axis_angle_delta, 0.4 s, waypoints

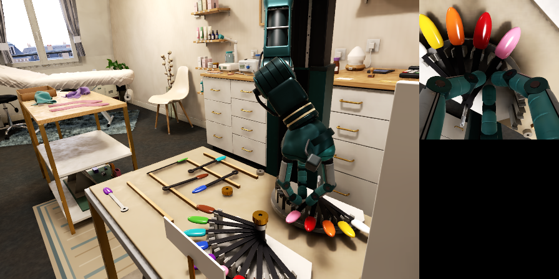R 471 257 63, -1 0 -100, -6 -100 0, 9, tips 0 -14 152, 11 6 151, -11 6 152. Base. Camera 942 424 377, -71 -61 -35, -63 77 -6

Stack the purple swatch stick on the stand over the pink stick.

position: 0.0 0.0 0.1; gripper: 1.6; thumb: 0.0 -0.3 0.0; index: 0.5 0.2 0.1; middle: -0.2 0.1 0.0
base: 0.0 0.0 0.0
